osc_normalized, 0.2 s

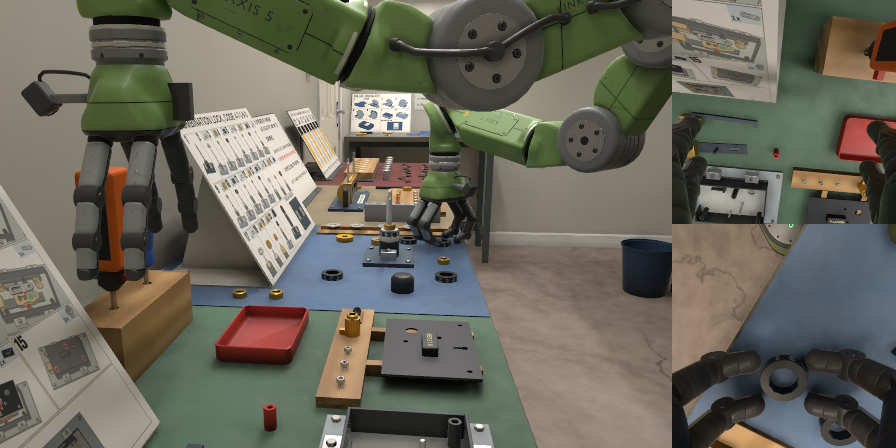R 392 -291 2, -1 0 -100, 45 89 0, 30, tips 19 -23 131, 18 23 131, -18 23 131, -18 -23 131. L 345 435 178, 0 0 -100, 54 -84 0, 126, tips 18 74 147, 18 -74 147, -18 -74 147, -18 74 147. Base. Camera -80 744 306, 56 -80 -23, -82 -58 -1

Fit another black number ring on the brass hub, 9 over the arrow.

[-0.002, 0.003, -0.027, 0.000, 0.000, 0.000, 0.63, 0.000, 0.033, 0.000, 0.000, -0.026, 0.001, 0.000, -0.026, 0.001, 0.000, 0.027, 0.001, 0.000, 0.000, 0.000, 0.000, 0.000, 0.000, -1.00, 0.000, 0.000, 0.000, 0.000, 0.000, 0.000, 0.000, 0.000, 0.000, 0.000, 0.000, 0.000, 0.000, 0.000, 0.000]
